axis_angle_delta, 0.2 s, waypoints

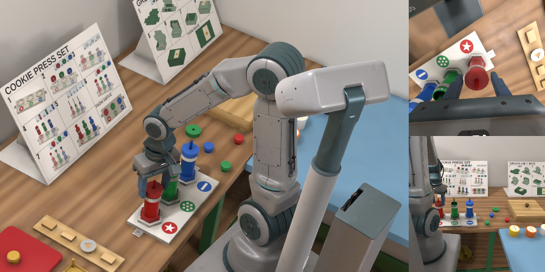R 368 37 124, 0 0 -100, 29 96 0, 58. Base. Camera -344 1019 1367, 39 -65 -65, -78 -61 13

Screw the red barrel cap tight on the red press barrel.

position: 0.0 0.0 0.0; rotation: 0.00 0.00 1.00 4.8
base: 0.0 0.0 0.0
